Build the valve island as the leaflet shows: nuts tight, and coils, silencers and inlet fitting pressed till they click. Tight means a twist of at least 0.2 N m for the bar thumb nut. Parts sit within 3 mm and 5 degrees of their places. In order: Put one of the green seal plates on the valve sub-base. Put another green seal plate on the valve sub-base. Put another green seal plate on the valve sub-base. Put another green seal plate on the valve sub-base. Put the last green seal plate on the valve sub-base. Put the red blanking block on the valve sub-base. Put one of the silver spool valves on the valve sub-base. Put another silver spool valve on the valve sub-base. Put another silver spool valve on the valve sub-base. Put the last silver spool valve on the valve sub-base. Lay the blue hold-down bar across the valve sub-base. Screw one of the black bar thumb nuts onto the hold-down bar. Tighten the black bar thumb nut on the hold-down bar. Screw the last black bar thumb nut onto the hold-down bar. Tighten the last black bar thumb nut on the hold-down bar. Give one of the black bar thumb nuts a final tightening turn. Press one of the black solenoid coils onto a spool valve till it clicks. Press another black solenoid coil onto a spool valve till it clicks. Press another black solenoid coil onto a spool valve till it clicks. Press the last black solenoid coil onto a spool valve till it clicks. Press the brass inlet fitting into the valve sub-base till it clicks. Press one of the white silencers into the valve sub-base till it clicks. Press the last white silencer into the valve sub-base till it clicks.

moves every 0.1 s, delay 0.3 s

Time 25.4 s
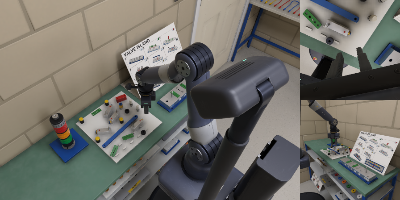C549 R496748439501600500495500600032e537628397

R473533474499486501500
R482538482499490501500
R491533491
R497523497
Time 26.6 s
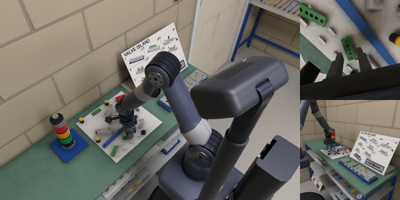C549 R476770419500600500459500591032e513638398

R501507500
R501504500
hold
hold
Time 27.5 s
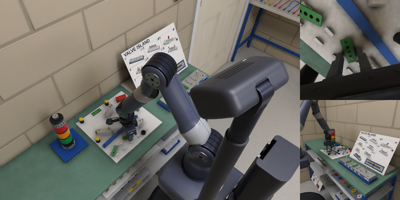C549 R477774419501600501461500592027e511640399

hold
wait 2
R501490500
R501479500
R503465502
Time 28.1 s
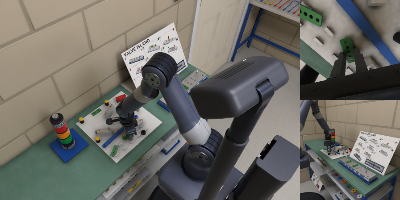C549 R477773419501600501461500592021e511640399

R507455506500503500500
R519459519500509500500
R531470532500514500500
R540481541500518500500
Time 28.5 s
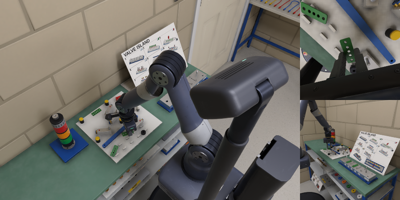C549 R478760420501600501463500593021e521633394

R543490544500520500500
R545495545500521500500
R546498547501522499500
R546500548501522499500
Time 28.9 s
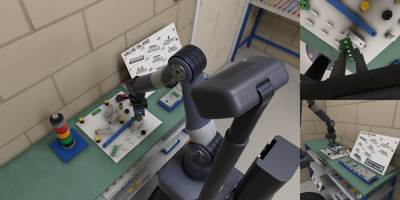C549 R491751433500600500483500599021e531629395

R547501548500522499500
R547500548500522500500
R546501547501522500500
R546502547501522499500
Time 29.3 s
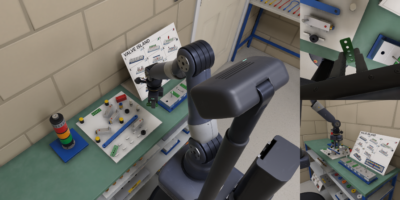C549 R510750454500600500515500599021e539629402

R544504545501521499500
R543508543500520499500
R540512540500518500500
R533520534501515500500
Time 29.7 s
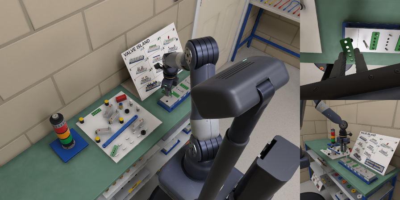C549 R529750474500600500546500589021e545632413

R525526526501512500500
R514525515500507499500
R506519506500503499500
R501510500
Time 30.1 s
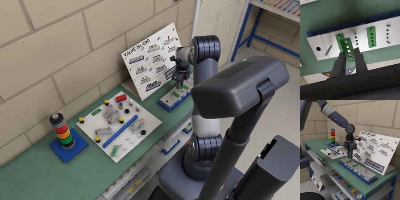C549 R545756490500600500566500575021e551640426

hold
hold
hold
hold
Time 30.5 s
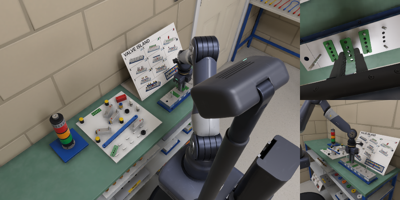C549 R547763492500600500570500572021e552645433

hold
R500500499
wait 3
R500500499
R499501500
R499503500
R500504500
R500505499
R500505499
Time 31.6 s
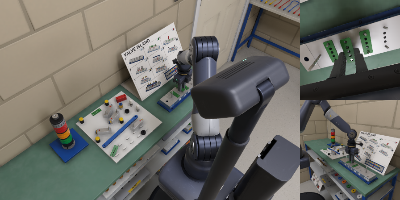C549 R547764492500600500569500572021e552645433

R500505499
R500505500
R500504500
hold
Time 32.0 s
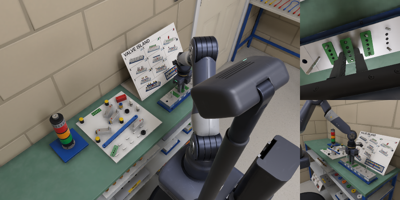C549 R547766492500600500570500572021e552646434

R500500499
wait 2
R501499499500500501510
R501499499500500501506
hold
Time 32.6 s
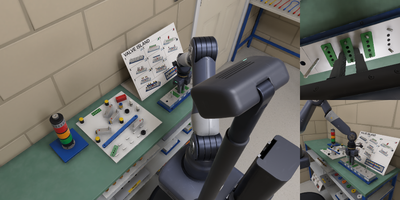C549 R547768492500600500570500572021e552647435

R500500500
hold
hold
hold
R500489499
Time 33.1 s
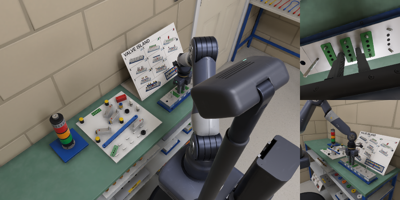C549 R547768492500600500570500572027e552647435

R498477497500501500505
R491466490501503500500
R482462480500506500500
R470470468500510500500
R460483458500513500500
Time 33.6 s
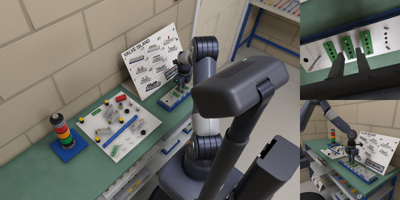C549 R546761492500600500570500571032e552642430

R454492452500515500500
R453496451500516500500
R453499451500516500500
R452499450500516501500
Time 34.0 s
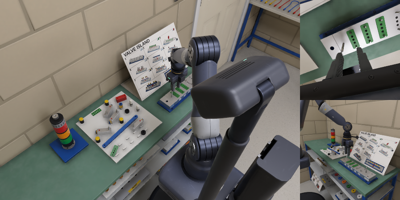C549 R535751480500600500579500561032e548635418

R452500449499517501500
R452500449499517501500
R451501449500516501500
R452500450500516501500
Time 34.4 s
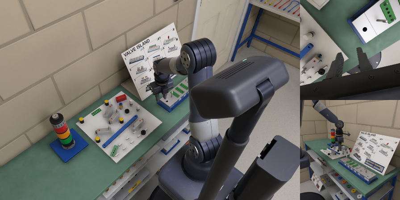C549 R514750458501600501591499541032e541630406

R451500450499516501500
R452501450499516501500
R453503451500516501500
R454507453500515501500
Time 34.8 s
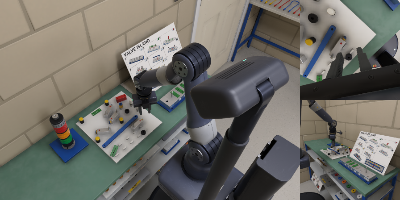C549 R491750434501600501599499514032e532629394

R458514456499514502500
R461521460499513502500
R470530469499510501500
R479536478499507500500
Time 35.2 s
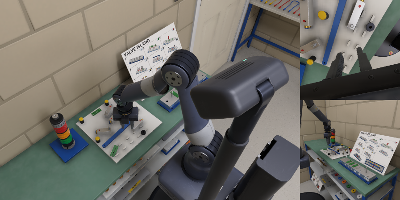C549 R471752413501600501600499491032e521631388

R488532489499504501500
R495523496
R499511499
hold
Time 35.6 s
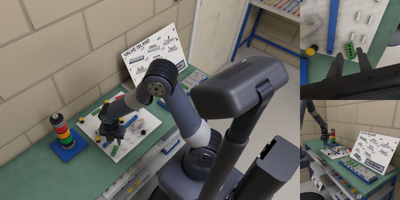C549 R460765401501600500597499478032e507639387

hold
hold
hold
R502499501
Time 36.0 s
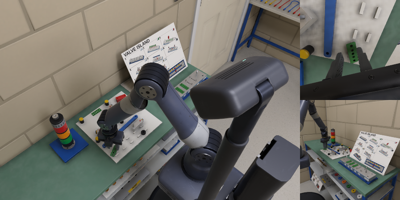C549 R459770400500600500597500477032e504641388

R502499502
hold
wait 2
R501500500503501503500
R502500500507503507500
